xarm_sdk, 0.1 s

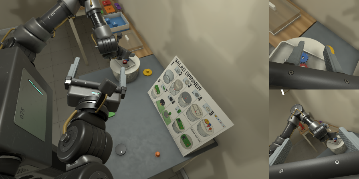R 385 -52 520, 27 96 -7, 91 -28 -31, 110. L 570 363 181, 64 44 -63, 56 -83 0, 46. Camera 395 -358 818, 16 56 -81, 96 -29 -2
right.set_servo_cartesian([385.4, -52.3, 519.6, -102.7, -71.6, -3.7])
right.set_gripper_position(850)
left.set_servo_cartesian([569.7, 363.3, 180.8, 179.7, -51.1, 34.5])
left.set_gripper_position(353)

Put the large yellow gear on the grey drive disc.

right.set_servo_cartesian([387.5, -53.2, 518.9, -102.7, -71.5, -3.7])
left.set_servo_cartesian([597.9, 349.0, 187.4, 179.9, -50.0, 44.9])
left.set_gripper_position(379)
